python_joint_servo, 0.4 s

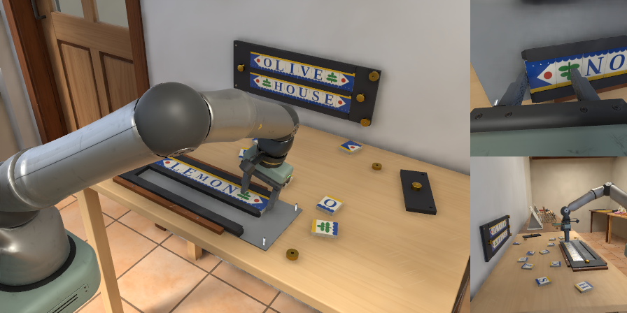R joints 76 57 64 100 -43 61 1, 483 -242 890, 0 23 -97, -1 97 23, 66. Torso joints 511. Base. Camera -205 -672 1512, 69 50 -53, 59 -81 0
arm.servo_j([1.325, 0.992, 1.116, 1.752, -0.754, 1.071, 0.021])
arm.gripper.move(0.066)
torso.move(0.511)
base.move(0.000, 0.000, 0.000)

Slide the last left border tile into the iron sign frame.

arm.servo_j([1.242, 0.901, 1.106, 1.700, -0.673, 1.070, 0.261])
